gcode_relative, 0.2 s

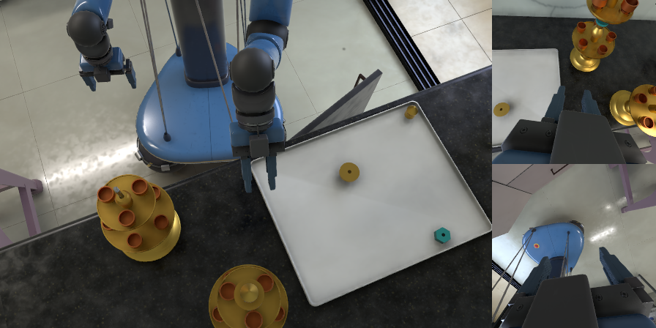R 240 -220 -1, 0 0 -100, 0 -100 0, 94. L 613 125 205, 64 2 -76, 5 -100 1, 35. Base. Camera 910 74 1062, -37 3 -93, 8 100 0

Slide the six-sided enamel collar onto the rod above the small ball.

T2 G91 G1 X13.4 Y43.9 Z-10.8 A-0.1 B0.0 C-0.8 S34.9
